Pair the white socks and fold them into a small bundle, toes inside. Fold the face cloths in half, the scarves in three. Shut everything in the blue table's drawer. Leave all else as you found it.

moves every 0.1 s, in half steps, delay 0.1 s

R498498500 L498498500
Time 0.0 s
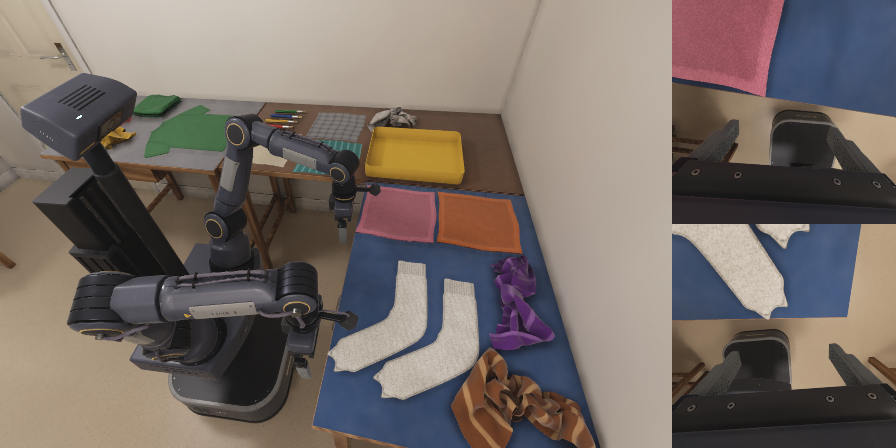C546 R478669322500600500486500401110e400611318 L500681421500600500486500401110e430613456

E509499
E532498
E565496
E599495
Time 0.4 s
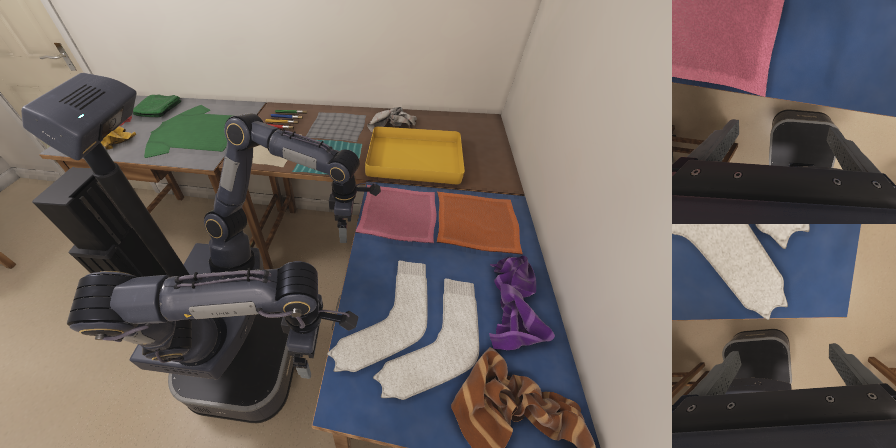C546 R478669322500600500486500401110e400611318 L500681421500600500486500401110e430613456

E625493
E640492
E641492
E628493
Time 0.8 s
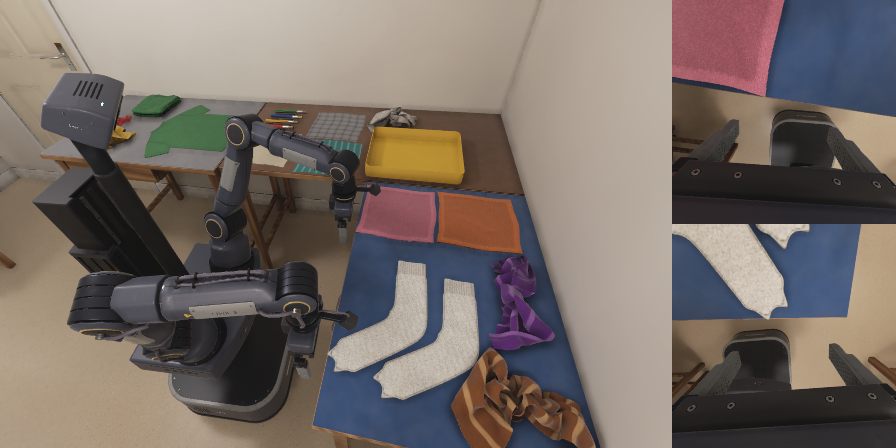C546 R478669322500600500486500401110e400611318 L500681421500600500486500401110e430613456

E601495
E565497
hold
hold
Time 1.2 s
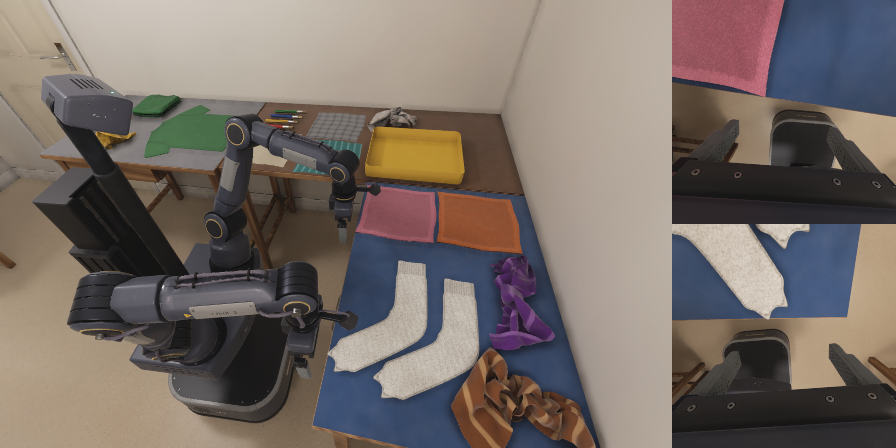C546 R478669322500600500486500401110e400611318 L500681421500600500486500401110e430613456

hold
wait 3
E501500
E515500
E542500
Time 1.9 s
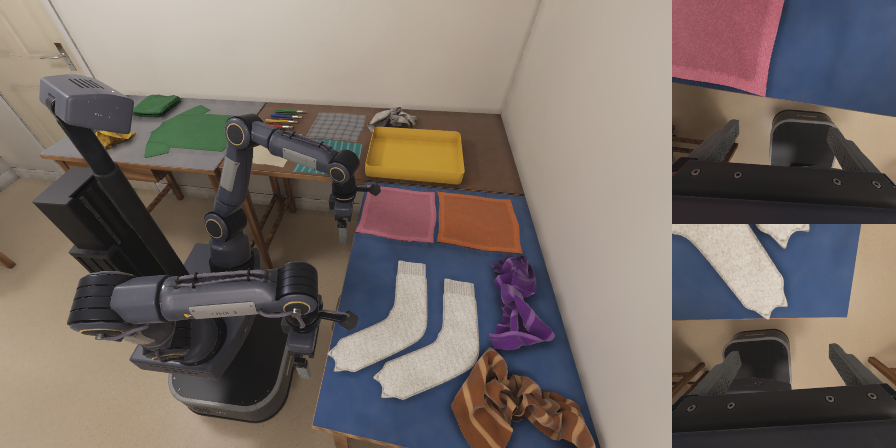C546 R478669322500600500486500401110e400611318 L500681421500600500486500401110e430613456

E574500
E596500
E596500
E574500
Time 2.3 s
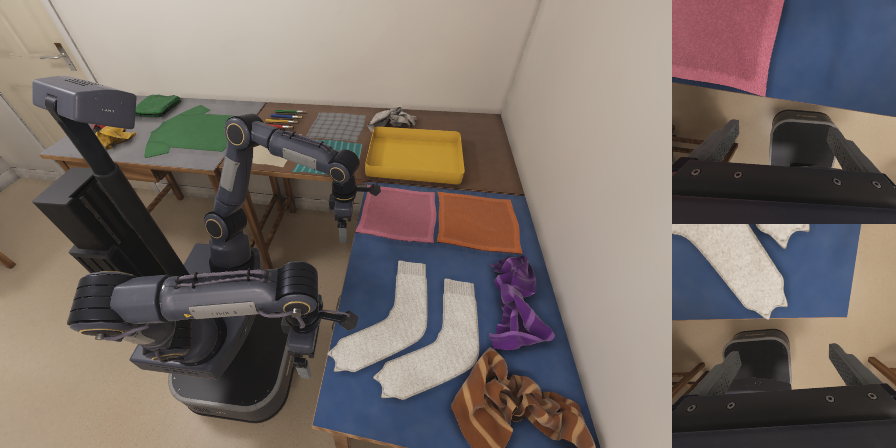C546 R478669322500600500486500401110e400611318 L500681421500600500486500401110e430613456

hold
hold
hold
hold
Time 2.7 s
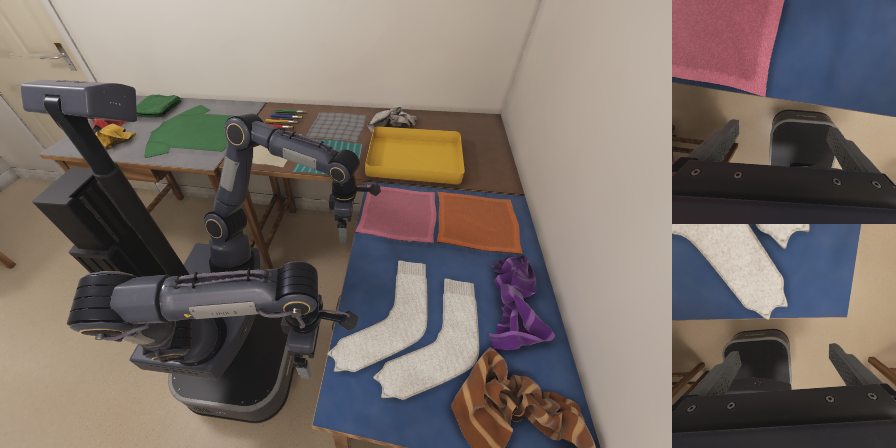C546 R478669322500600500486500401110e400611318 L500681421500600500486500401110e430613456

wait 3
E496499
E483499
E463499
E439499
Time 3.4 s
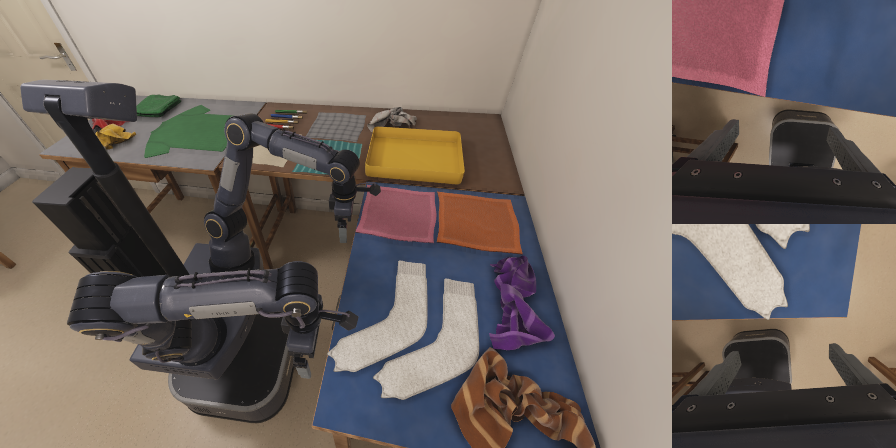C546 R478669322500600500486500401110e400611318 L500681421500600500486500401110e430613456

E415499
E392498
E371498
E352497
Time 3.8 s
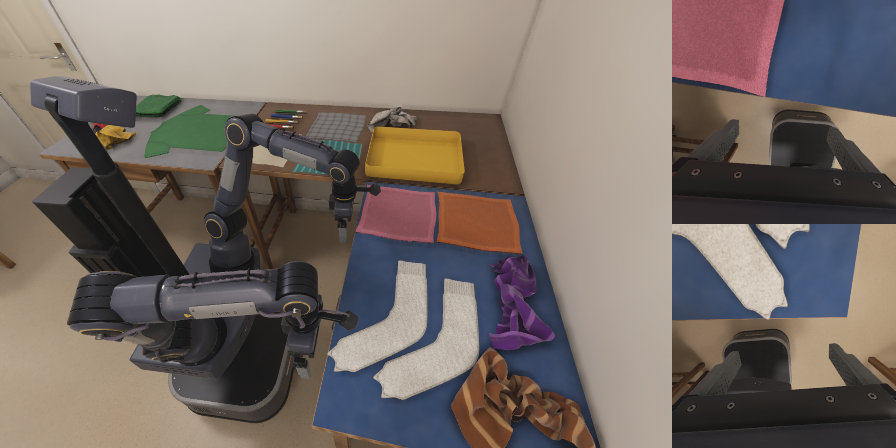C546 R478669322500600500486500401110e400611318 L500681421500600500486500401110e430613456

E337497
E325497
E316497
E312497
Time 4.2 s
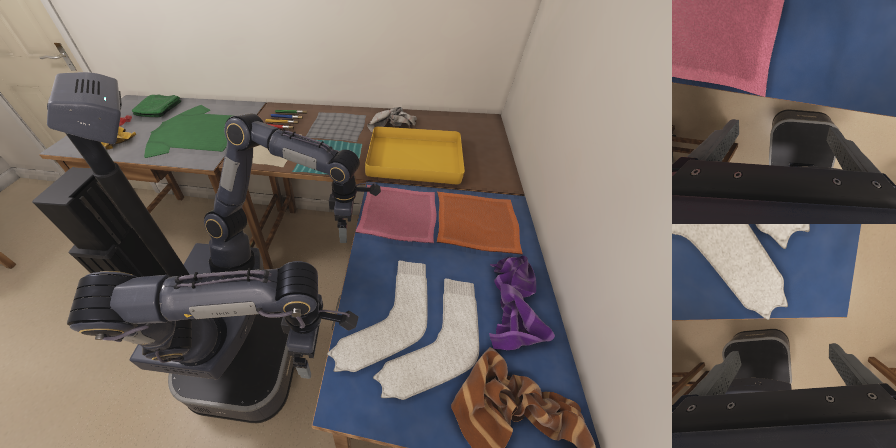C546 R478669322500600500486500401110e400611318 L500681421500600500486500401110e430613456

E312496
E316496
E323497
E333497
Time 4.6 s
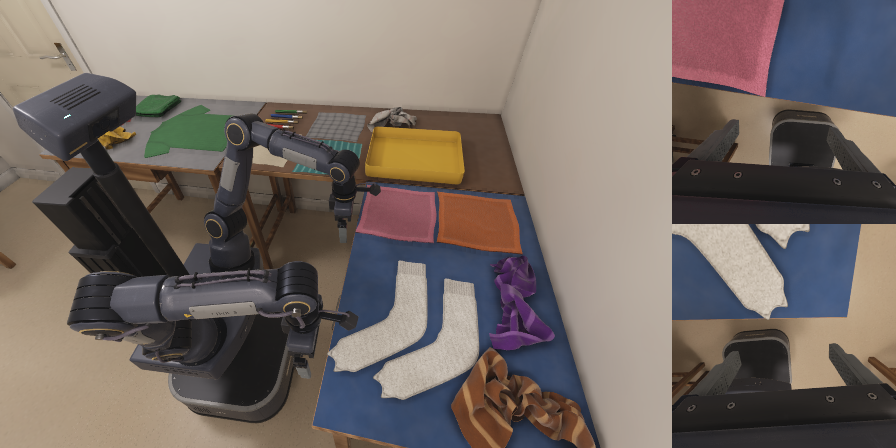C546 R478669322500600500486500401110e400611318 L500681421500600500486500401110e430613456

E347497
E366498
E386498
E408498
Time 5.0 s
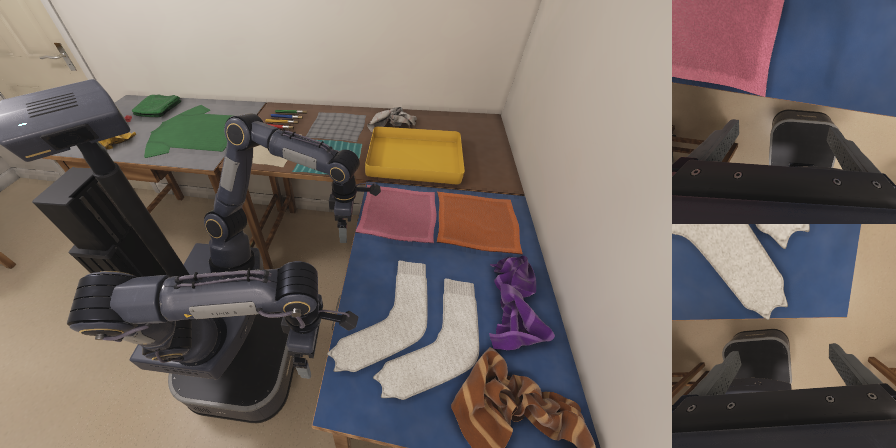C546 R478669322500600500486500401110e400611318 L500681421500600500486500401110e430613456

E434499
E460499
hold
hold
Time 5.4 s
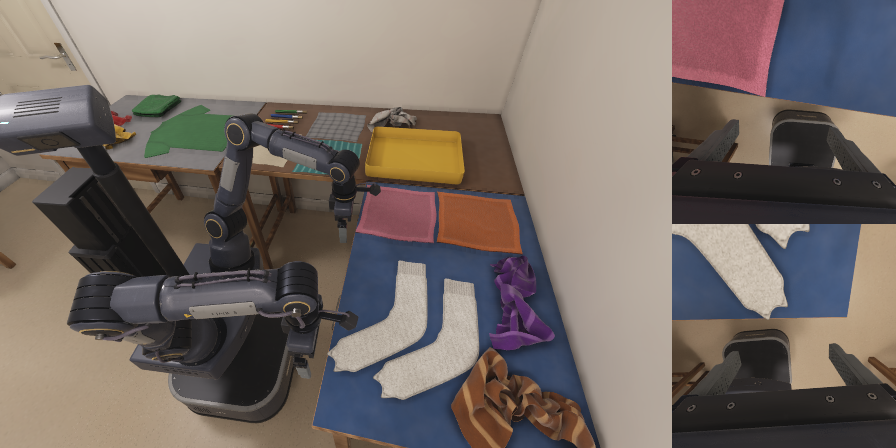C546 R478669322500600500486500401110e400611318 L500681421500600500486500401110e430613456

hold
hold
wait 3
E511502
E534506
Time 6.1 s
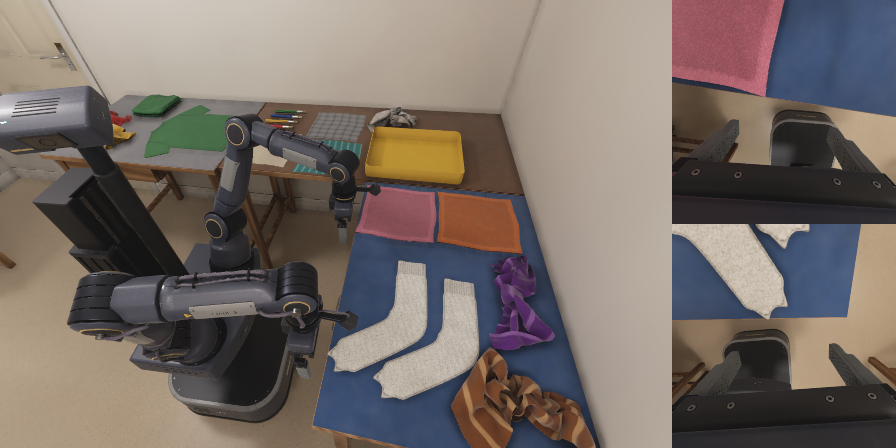C546 R478669322500600500486500401110e400611318 L500681421500600500486500401110e430613456

E567511
E599515
E627519
E646522
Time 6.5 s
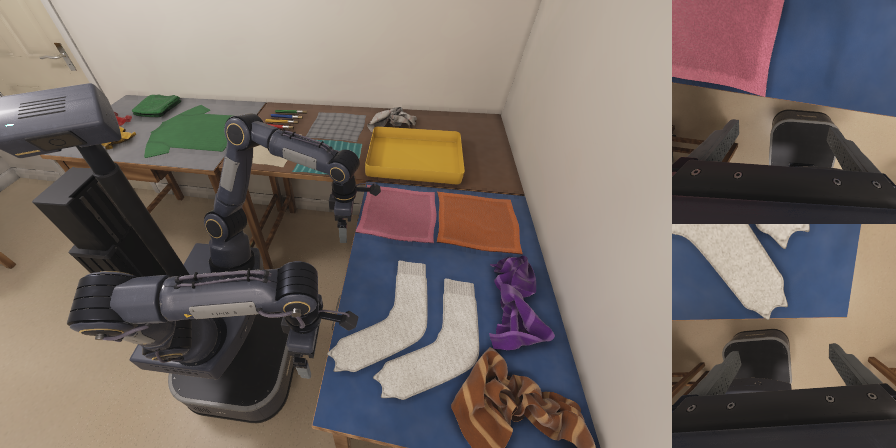C546 R478669322500600500486500401110e400611318 L500681421500600500486500401110e430613456

E656524
E653524
E641522
E619519
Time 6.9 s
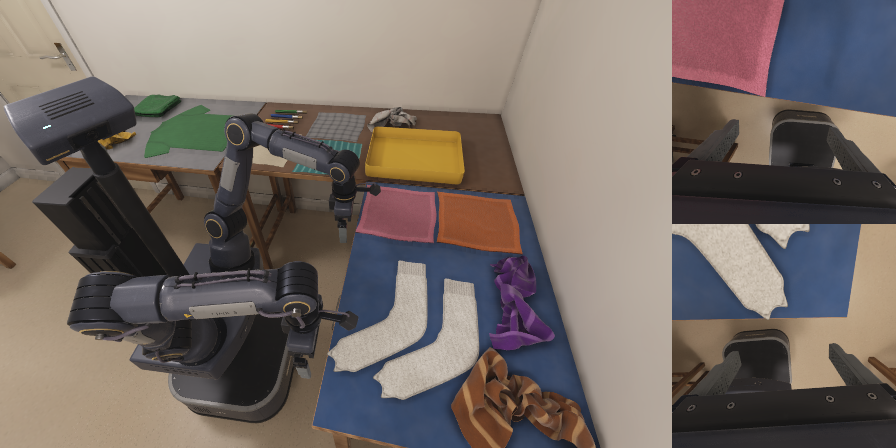C546 R478669322500600500486500401110e400611318 L500681421500600500486500401110e430613456

E587513
E552508
hold
hold
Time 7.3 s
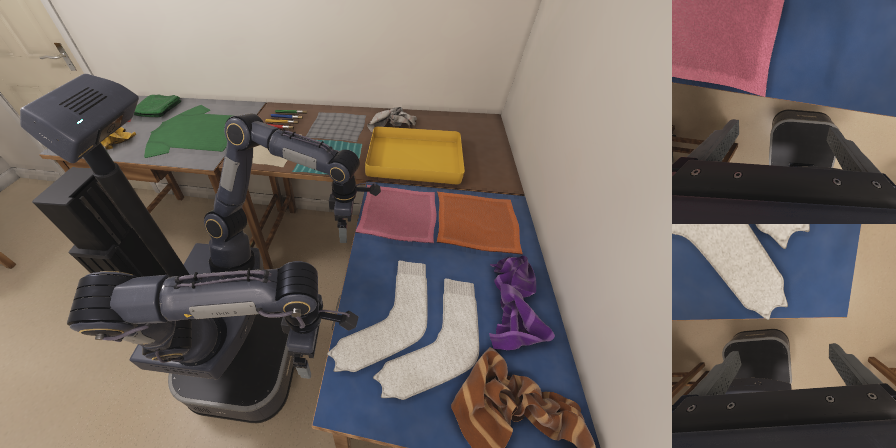C546 R478669322500600500486500401110e400611318 L500681421500600500486500401110e430613456

hold
hold
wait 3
R498494500e502494500 L498494500e502494500
R498484500e502484500 L498484500e502484500
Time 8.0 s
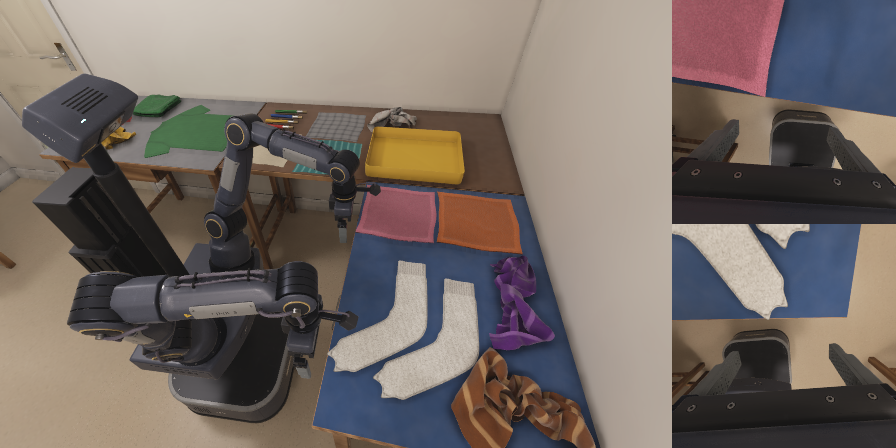C546 R478669322500600500486500401110e400610318 L500681421500600500486500401110e430613456

R498472500e502472500 L498472500e502472500
R498462500e502462500 L498462500e502464500
R498452500e502458502 L498452500e500458500
R498444500e502456502 L498444500e500456498
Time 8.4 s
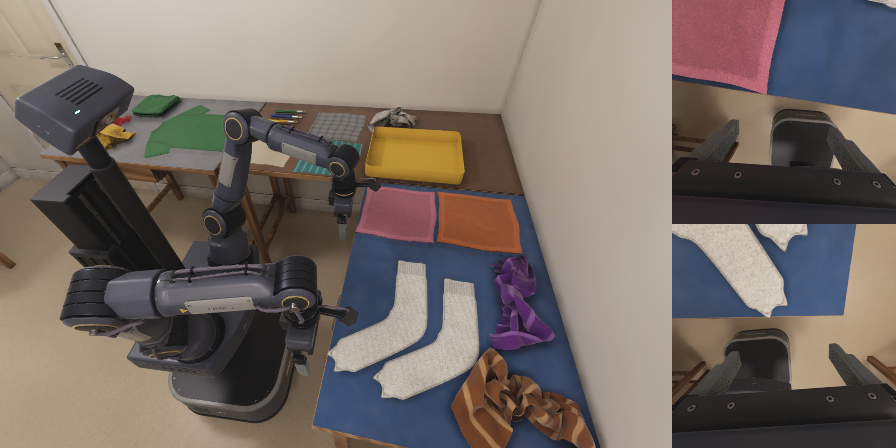C546 R478662322500600500486500401110e400603318 L499675421500600500486500401110e430606456

R498446502e502456502 L498446500e500456498
R498454500e502458500 L498454500e502458500
R498458500e502458500 L500458502e502458500
R498456500e502456500 L500456500e502458500
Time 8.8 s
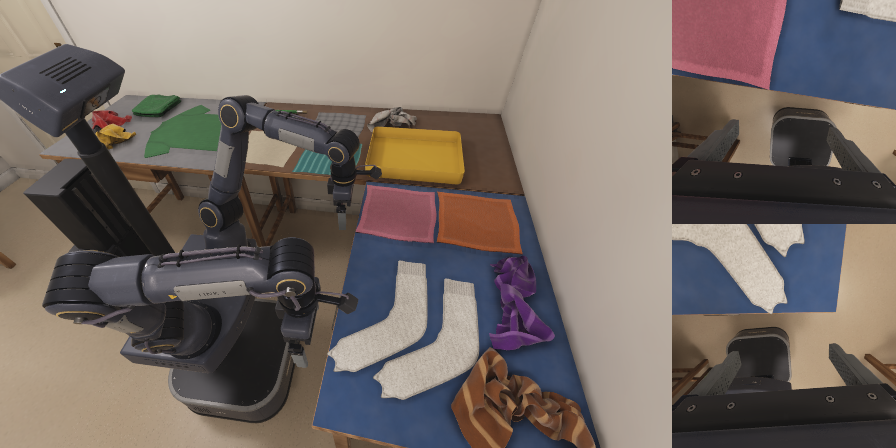C546 R478652322500600500486500401110e400594318 L499664421500600500486500401110e430597456

R498454500e502456500 L498454500e502458500
R498452500e502456500 L498452500e500456500
R498456500e502456500 L498456500e500456498
R498458500e502458502 L498458500e502458498
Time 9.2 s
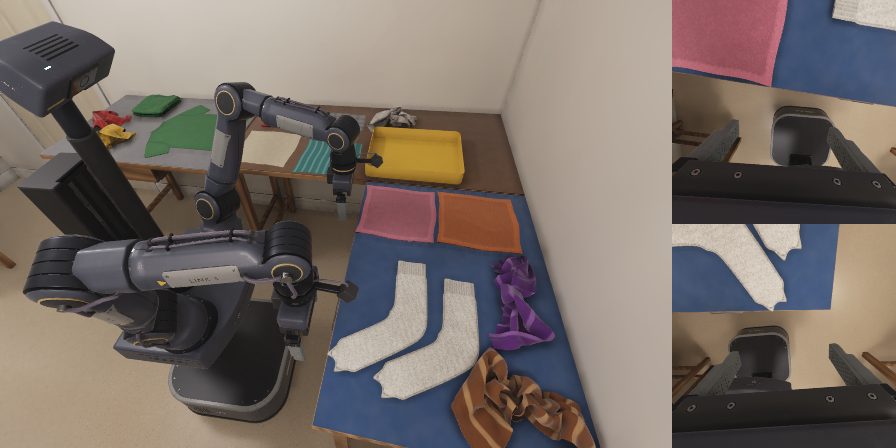C546 R478642322500600500486500401110e400585318 L500655421500600500486500401110e430588456

R498458500e502458502 L498458500e502458500
R498456502e502458500 L498456500e502458500
R498456500e502458500 L498456500e502458500
R498456500e502458500 L498456500e500458500
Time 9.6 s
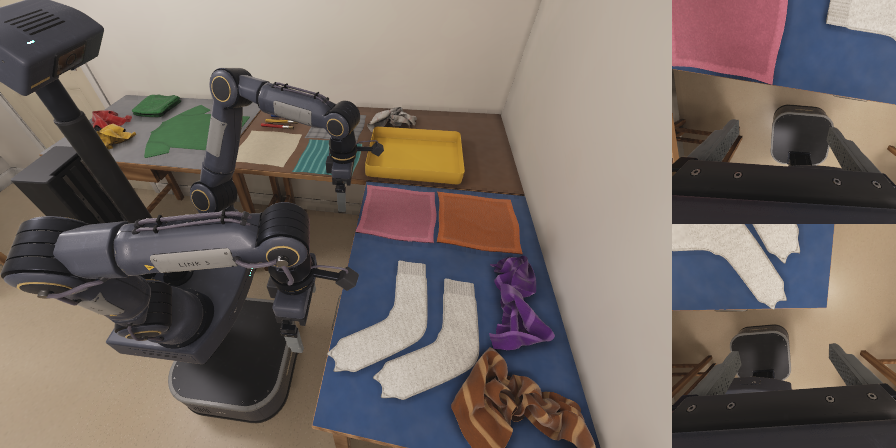C546 R479634322500600500486500401110e400576318 L500646421500600500486500401110e430579456

R498456500e502456500 L498456500e500456500
R498456500e502456500 L498456500e502456500
R498454500e502456502 L498454500e502456500
R498454500e502456502 L498456502e502458500
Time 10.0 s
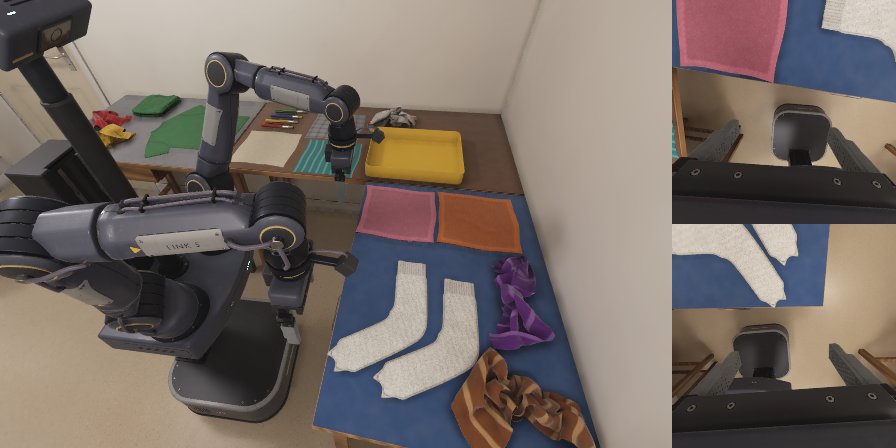C546 R479624322500600500486500401110e400567318 L500637421500600500486500401110e430569456

R498458500e502458500 L498458500e500458500
R498460500e502458500 L498460500e502458500
R498466500e502458500 L498466500e502458500
R498476502e502466500 L498476500e502468500
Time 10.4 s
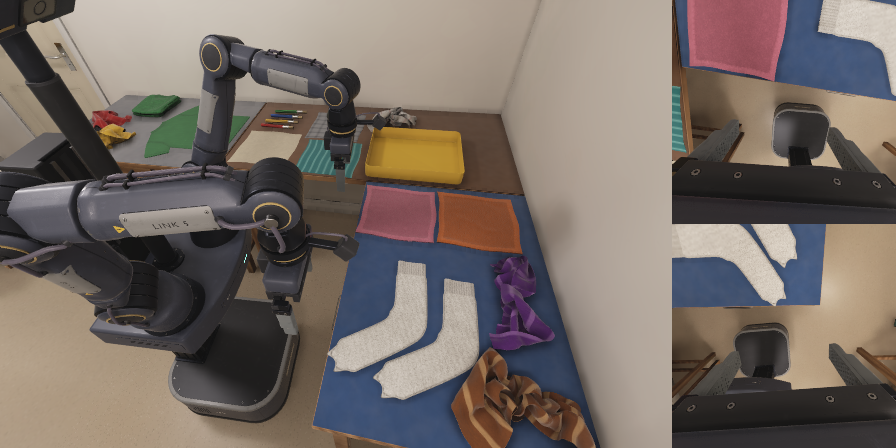C546 R479616322500600500486500401110e400558318 L500628421500600500486500401110e430560456

R498488500 L498488500
hold
hold
hold
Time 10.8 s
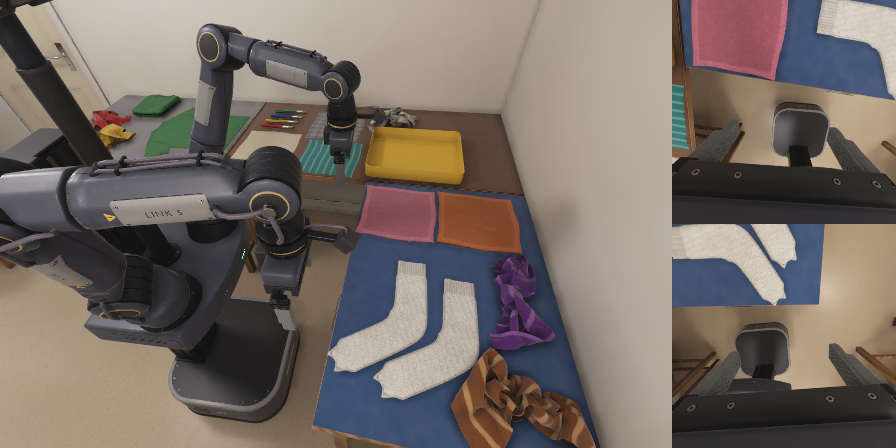C546 R479614321500600500486500401110e400556318 L500626421500600500486500401110e430559456

hold
B505500500
B517500500
B532500500
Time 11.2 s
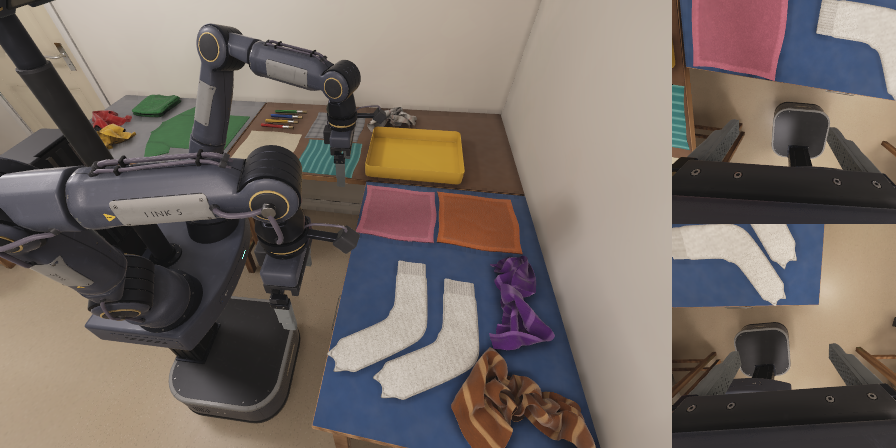C546 R480613321500600500486500401110e403556317 L501626421500600500486500401110e432559456

B546500500
R504502499 B555500501
B560500501
B560500501
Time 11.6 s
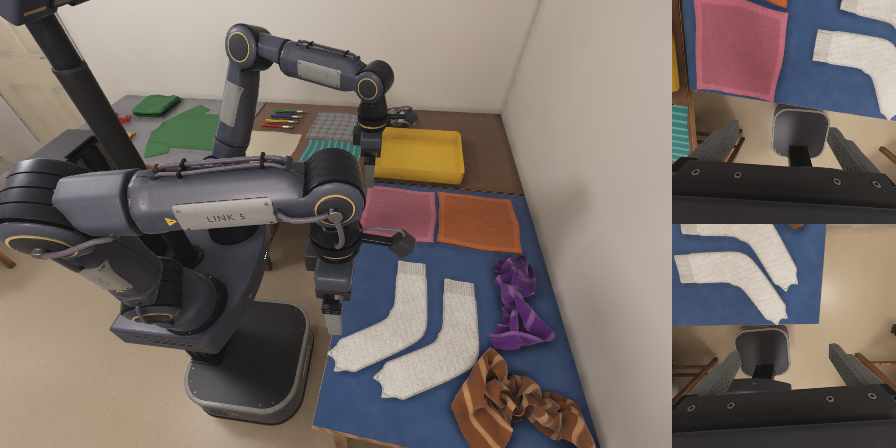C546 R503614318500600500486500401110e424556314 L524626418500600500486500401110e454559453

B557500500
B549500500
B538500500
B523500500
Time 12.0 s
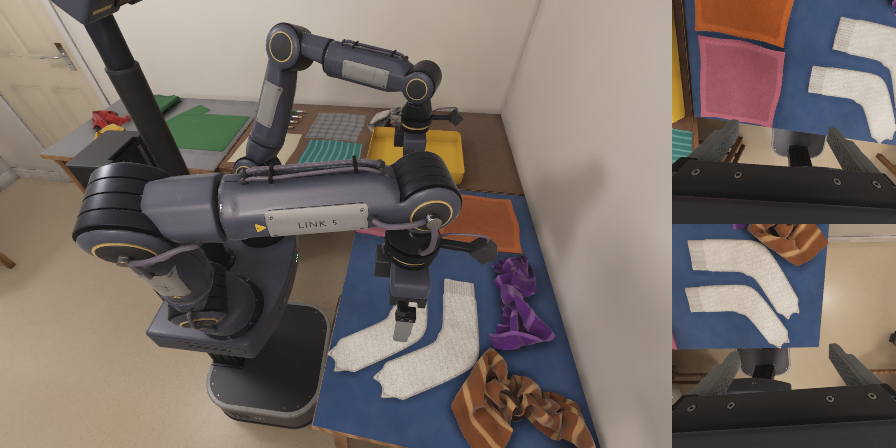C546 R524614315500600500486500401110e445556311 L545626415500600500486500401110e474559450

hold
hold
hold
hold
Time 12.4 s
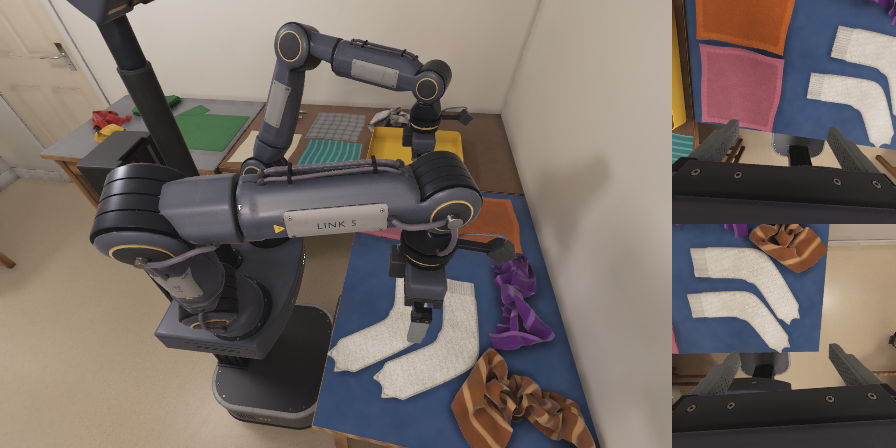C546 R525613315500600500486500401110e447556311 L546626415500600500486500401110e476558450

hold
hold
hold
R496502501500504500500 L505500491
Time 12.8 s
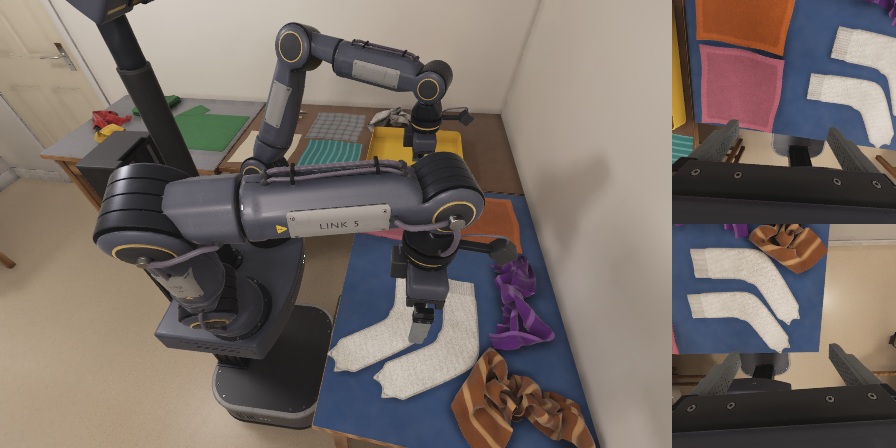C546 R526614315500600500486500401110e447556311 L547626415500600500486500401110e477559450

R498510498500508500494 L513504478500500500494
R499518496500512500500 L521508465
R497522496500518500488 L528510454500502500488
R497528496500522500500 L536516442
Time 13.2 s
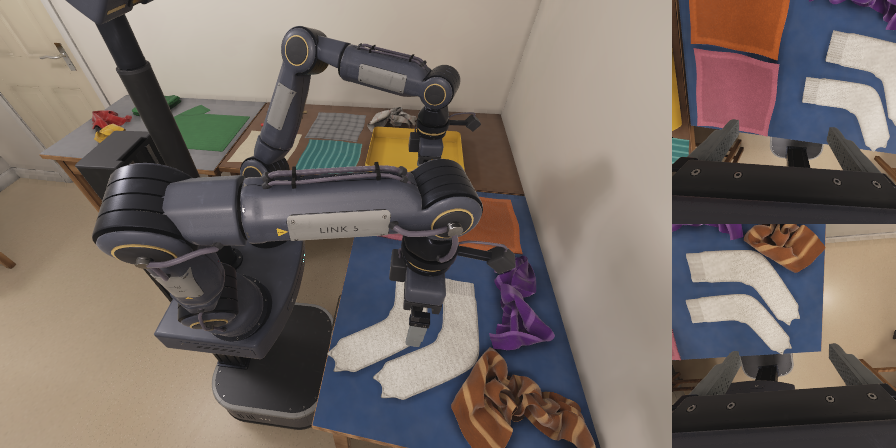C546 R526617315500600500478500402110e447556311 L551628408500600500486500401110e482561445

R497538496500528500481 L543522433500502500481
R497546494500530500500 L547528431
R497548494500532500493 L547532431500502498493
R497550494500532498500 L543538433
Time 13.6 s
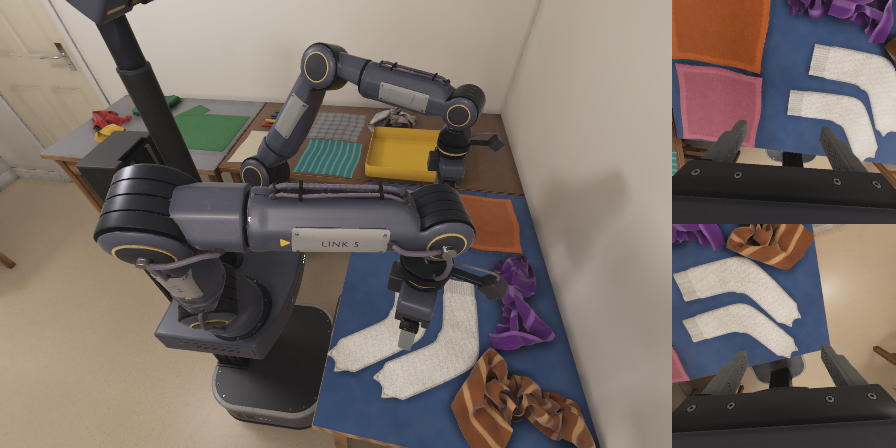C546 R526627313499600500458500409084e448556311 L561634394499600500484500401084e494568434

R495554495500532498493 L542542438500502498493
R495560495500532500500 L540546440
R497562496500532500493 L537548444500502498493
R498566498500534500500 L533554449
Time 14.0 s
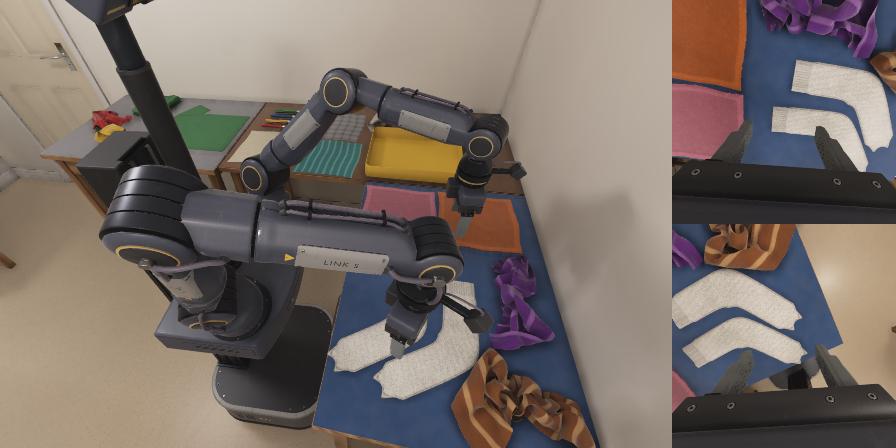C546 R525639312500600500438500422070e450557311 L570643381500600501483501401070e504577423

R498564498500534500492 L530554455498502500492
R498566498500534500500 L527558460498504500500
R498570498500534500493 L523562464500504500493
R498570498500534498500 L518562473500502498500
